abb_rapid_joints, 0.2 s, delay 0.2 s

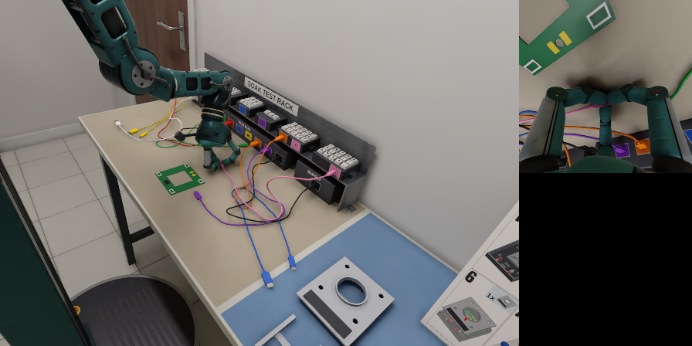R joints -11 13 64 -16 -108 -14, 406 20 -3, 16 -8 -98, 88 46 11, 8, tips 0 -8 135, 10 6 134, -14 8 135. Torso joints 813. Base. Camera -30 -603 554, 56 57 -60, 76 -64 9
MoveAbsJ [-11.3,13.2,64.2,-15.9,-108.3,-13.7], vmax, fine, tool0;
g_MoveTo 7.6;
Set_thumb [0.0,-7.8,134.7];
Set_index [10.4,6.0,134.2];
Set_middle [-14.2,8.2,135.4];
Set_torso [813.0];
Set_base [0.0,0.0,0.0];

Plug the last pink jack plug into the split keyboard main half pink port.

MoveAbsJ [-11.2,13.2,64.3,-15.8,-108.3,-13.6], vmax, fine, tool0;
g_MoveTo 0.0;
Set_thumb [0.0,-3.8,133.7];
Set_index [6.4,4.0,132.2];
Set_middle [-7.2,4.2,132.4];
Set_base [0.1,0.0,0.0];
